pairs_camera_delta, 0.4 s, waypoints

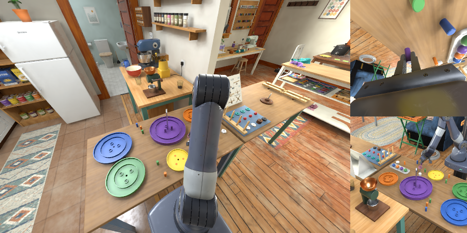R 221 217 787, 48 55 69, -29 -64 71, 14. Base. Head -30 42. Camera 749, 0 -74 -67

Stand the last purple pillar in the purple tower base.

position x=-142 y=-50 z=-4 rotation rx=-0.1 ry=+7.2 rz=+5.0 grip=-14
